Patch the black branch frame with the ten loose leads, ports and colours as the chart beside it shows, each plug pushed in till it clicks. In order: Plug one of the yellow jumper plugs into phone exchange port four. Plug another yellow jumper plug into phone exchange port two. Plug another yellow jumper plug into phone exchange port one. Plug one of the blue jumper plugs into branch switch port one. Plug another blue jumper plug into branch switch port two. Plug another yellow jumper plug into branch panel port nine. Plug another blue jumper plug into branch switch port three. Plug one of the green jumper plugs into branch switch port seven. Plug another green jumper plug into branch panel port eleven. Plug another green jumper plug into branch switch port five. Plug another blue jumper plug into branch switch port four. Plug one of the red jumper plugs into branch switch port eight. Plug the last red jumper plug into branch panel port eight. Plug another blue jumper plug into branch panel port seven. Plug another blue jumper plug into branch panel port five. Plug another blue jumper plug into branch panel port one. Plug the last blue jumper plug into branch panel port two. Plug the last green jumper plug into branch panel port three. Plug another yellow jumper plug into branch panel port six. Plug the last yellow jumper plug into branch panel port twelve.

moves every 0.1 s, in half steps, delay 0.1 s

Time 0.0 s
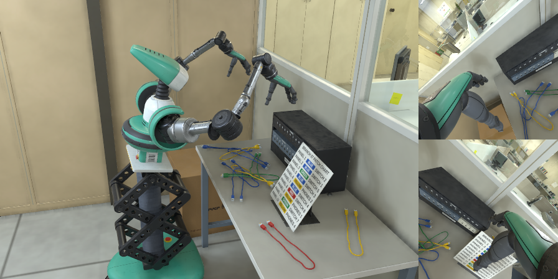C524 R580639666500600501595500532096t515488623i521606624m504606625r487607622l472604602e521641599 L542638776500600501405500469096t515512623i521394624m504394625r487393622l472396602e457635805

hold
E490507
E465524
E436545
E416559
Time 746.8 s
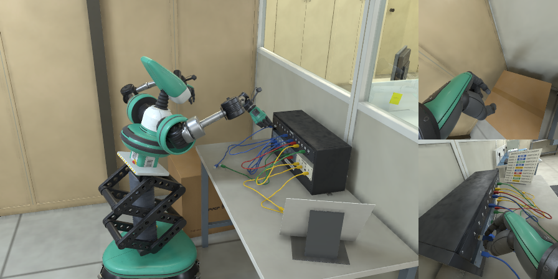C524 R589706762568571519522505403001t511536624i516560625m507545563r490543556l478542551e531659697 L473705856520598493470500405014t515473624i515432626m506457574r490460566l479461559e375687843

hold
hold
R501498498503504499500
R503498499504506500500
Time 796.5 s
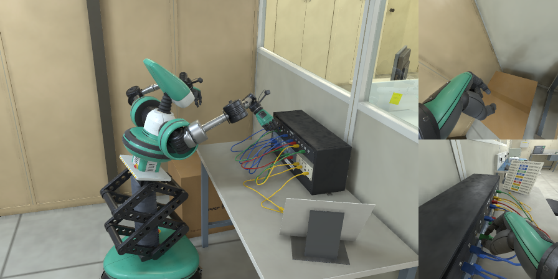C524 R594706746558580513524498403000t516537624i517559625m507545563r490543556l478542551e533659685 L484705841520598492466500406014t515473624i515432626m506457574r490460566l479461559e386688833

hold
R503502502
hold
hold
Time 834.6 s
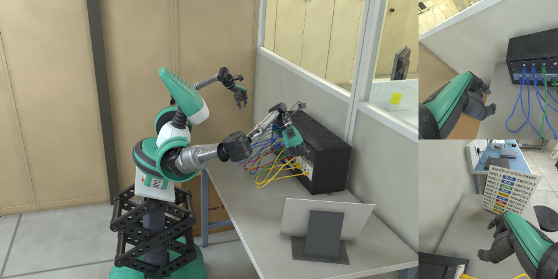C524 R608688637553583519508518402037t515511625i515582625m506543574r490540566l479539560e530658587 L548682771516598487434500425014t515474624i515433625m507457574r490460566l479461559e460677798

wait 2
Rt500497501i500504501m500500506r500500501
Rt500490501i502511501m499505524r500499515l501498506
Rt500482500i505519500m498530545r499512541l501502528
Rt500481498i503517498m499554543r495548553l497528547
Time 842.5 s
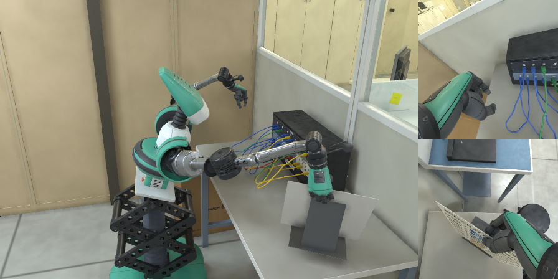C524 R609682542540576552490560420000t516541624i521552625m504551625r488549621l472549608e519666566 L548682771516598487434500425014t515474624i515433625m507457574r490460566l479461559e460677798

B501498502
B504488508
B510473518
B516459527
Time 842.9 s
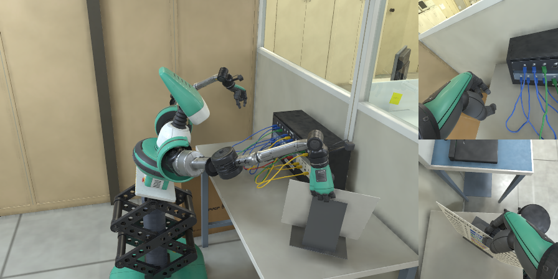C524 R612681543539576552492559420000t516541624i521552625m504551625r488549621l472549608e520666565 L547682771516598486435500424014t515474624i515433625m507457574r490460566l479461559e460677796

B519451533
Rt503536479i498480489r501497499 B520449535
B519453533
B515462527
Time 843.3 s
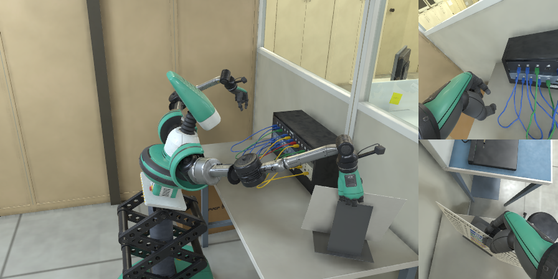C524 R635683539534575556499560420000t515541624i521552625m504551625r488550621l472549608e539666556 L549682761517598489443501418014t515474624i515433625m507457574r490460566l479461559e459677780

B509476517
hold
hold
hold
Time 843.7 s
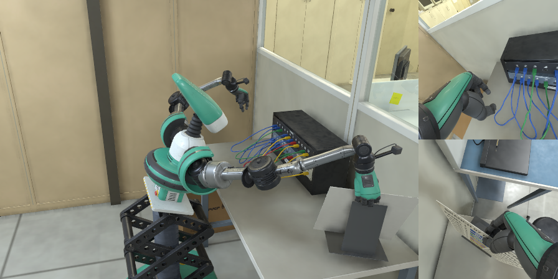C524 R644682540532575557502560420000t515541624i520552625m504551625r488550621l472549608e551666551 L550682757517598489446501416014t515474624i515433625m507457574r490460566l479461559e459677771

hold
hold
hold
hold
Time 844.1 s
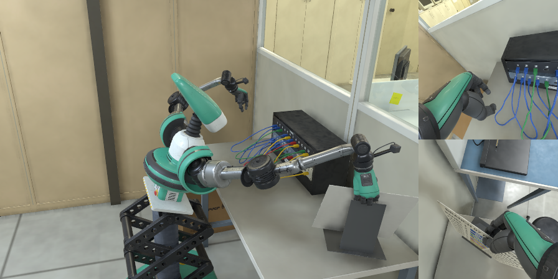C524 R644682540532576557502560420000t515541624i520552625m504551625r488549621l472549608e551666551 L550682758518598489446500416014t515474624i515433625m507457574r490460566l479461559e458677771

hold
hold
hold
R497498503502496501500
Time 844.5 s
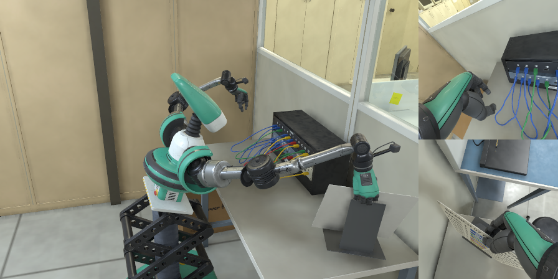C524 R643682541532576557502560420000t515541624i520552625m504551625r488549621l472549608e551666551 L549682758518598489446500416014t515474624i515433625m507457574r490460566l479461559e458677771

R495496511503490499500
R491496522503482499500
R488496532503474499500
R485496541503466499500t502535480i499480490r500496498
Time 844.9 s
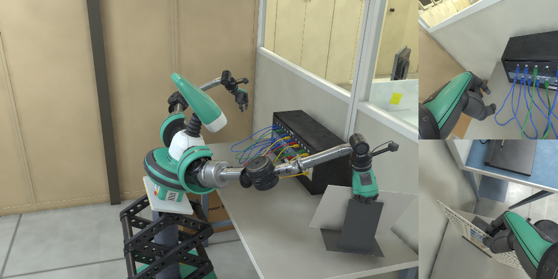C524 R642682544527575560510560421000t515541624i520552625m504551625r488549621l472549608e550666550 L550682758518598489446500416014t515474624i515433625m507457574r490460566l479461559e458677771

R483496549503458499500
R481496555503454499500
R482496557503452499500
R482496557504452499500
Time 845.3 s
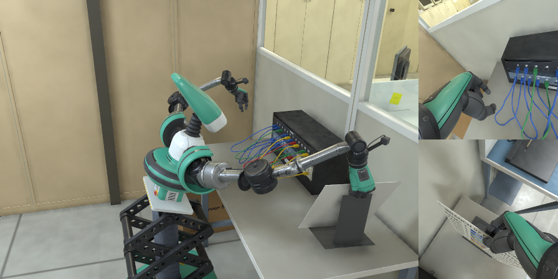C524 R638682554509575566534560427000t515541624i521552625m504551625r487549621l472549608e549668547 L550682758518598489446500416014t515474624i515433625m507457574r490460566l479461559e458677771

R482496559504452499500
R482496559504452499500
R482496559504452499500
R482496559504452499500
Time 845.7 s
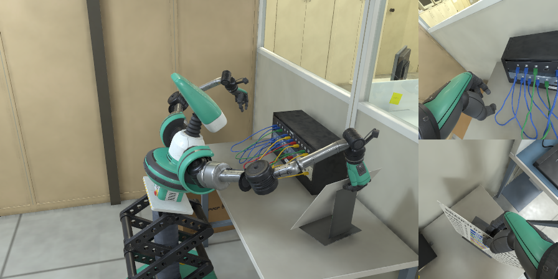C524 R634682567486574566557561444000t515541624i521552625m504551625r487549621l472549608e549669547 L550682758518598489446500416014t515474624i515433625m507457574r490460566l479461559e458677771

R482498559504452499500
R482496559504452499500
R481496561504454501500
R481496561504454501500
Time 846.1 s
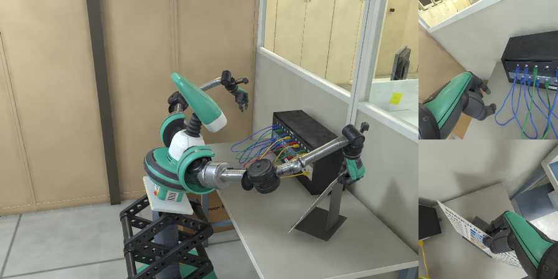C524 R630682579465573559573561468000t515541624i521552625m504551625r487549621l472549608e552669550 L550682758518598489446500416014t515474624i515433625m507457574r490460566l479461559e458677771

R481496561504452501500
R481496561504452501500
R480496563504452501500e518488535
R480496563504452501500
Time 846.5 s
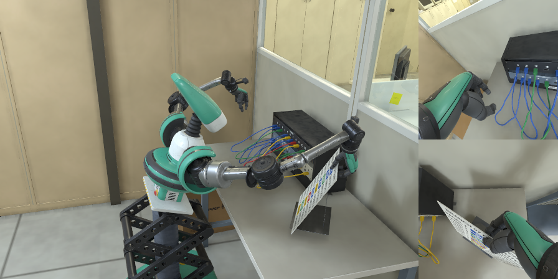C524 R625681591447572545579561496000t515541624i521552625m504551625r487549621l472549608e556669555 L550682758518598489446500416014t515474624i515433625m507457574r490460566l479461559e458677771

R479496561504454501500
R480502557504458501500
R484508552501462503500
R488516540501470503500
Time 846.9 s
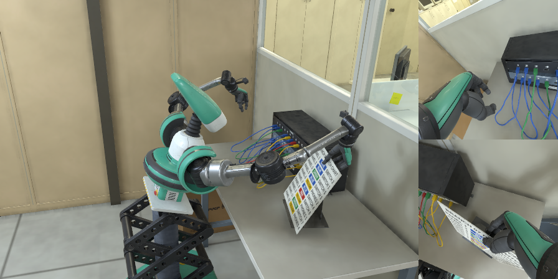C524 R621682603435571527576561522000t515541624i521552625m504551625r487549621l472549608e559668562 L549682758518598489446500416014t515474624i515433625m507457574r490460566l479461559e458677771

R489522530501478503500
R493526517501486503500
R495526509
R497520503500498500500
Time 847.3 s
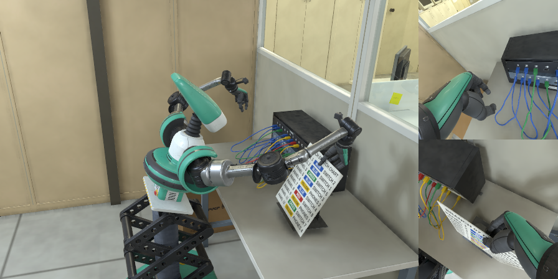C524 R619687608431570518571562533000t515541624i521552625m504551625r487549621l472549608e561669565 L550682758518598489446500416014t515474624i515433625m507457574r490460566l479461559e458677771

R498512499
hold
R498500499499500502500
hold
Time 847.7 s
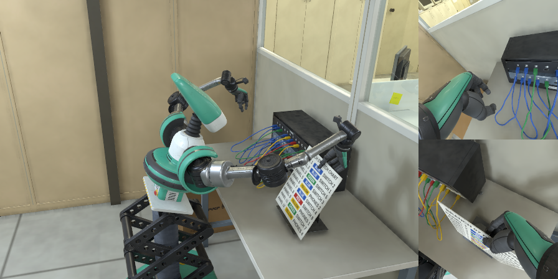C524 R619690608432571517572561534000t515541624i521552625m504551625r487549621l472549608e561671564 L549682758518598489446500416014t515474624i515433625m507457574r490460566l479461559e458677771

hold
R498498506499500502500
R496498511
R493498521
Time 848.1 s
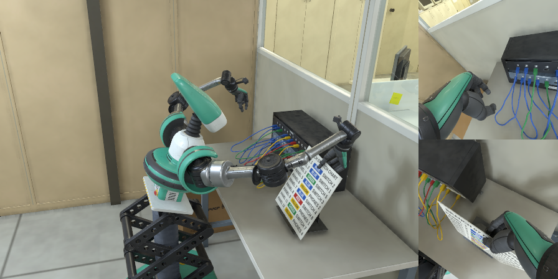C524 R619690609431570517571562534000t515541624i521553625m504551625r487549621l472549608e561671564 L549682758518598489446500416014t515474624i515433625m507457574r490460566l479461559e458677771

R491496529499500502500
R489496536
R488496540t501535480r501496498
R488498538
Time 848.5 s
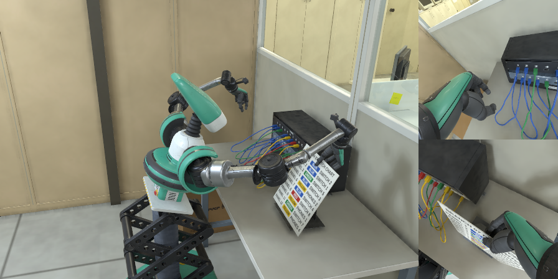C524 R617690615431570517571562533000t515541624i521553625m504551625r487549621l472549608e562671565 L550682758518598489446500416014t515474624i515433625m507457574r490460566l479461559e458677771

R490498531
R493496521
R496496513
hold
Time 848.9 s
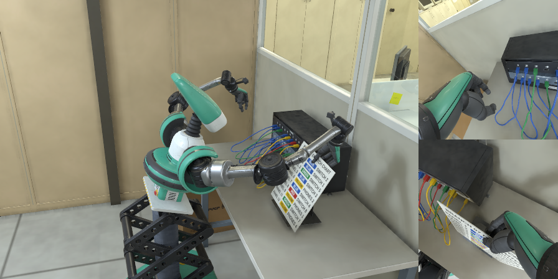C524 R616690621431570517571562534000t515541624i521552625m504551625r487549621l472549608e562671566 L550682758518598489446500416014t515474624i515433625m507457574r490460566l479461559e458677771

R497498501
hold
hold
hold
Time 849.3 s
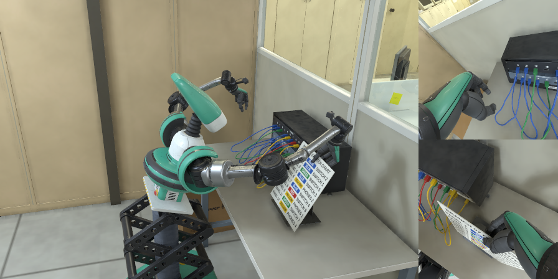C524 R615690622431570517571562534000t515541624i521552625m504551625r487549621l472549608e562671566 L550682758518598489446500416014t515474624i515433625m507457574r490460566l479461559e458677771

hold
R500498500
R500504500
R498508499
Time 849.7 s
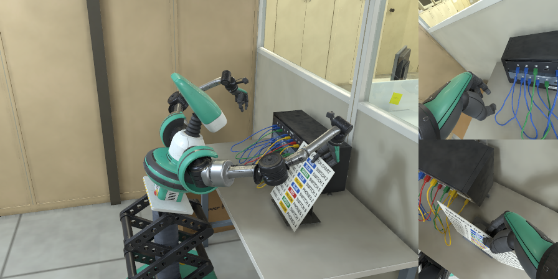C524 R615691622431570517571562534000t515541624i521552625m504551625r487549621l472549608e562671566 L550682758518598489446500416014t515474624i515433625m507457574r490460566l479461559e458677771

R498510499
R498510499
R498510499
R498508499
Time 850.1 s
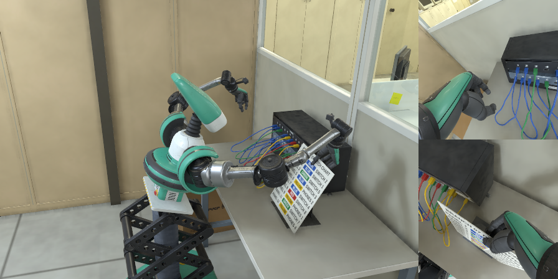C524 R615693622431570517571562533000t515541624i521552625m504551625r488549621l472549608e562673565 L550682758518598489446500416014t515474624i515433625m507457574r490460566l479461559e458677771

R499496502
hold
hold
hold
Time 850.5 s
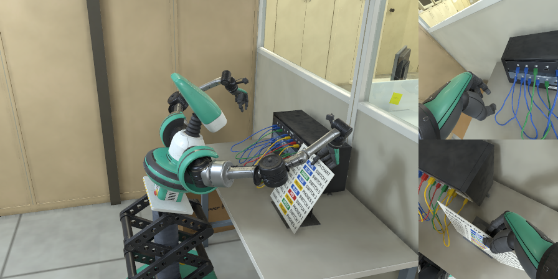C524 R616693622431570517571562533000t515541624i521552625m504551625r488549621l472549608e562673566 L550682758518598489446500416014t515474624i515433625m507457574r490460566l479461559e458677771

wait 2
R498500499500500500500t499524488i499487494m501492496r501498499
Rt500506498i500497499m500498499r500499500
Rt500499500i500501500m500501500r500501500l500501500
Rt500499500i500502500m500502500r500502500l500502500
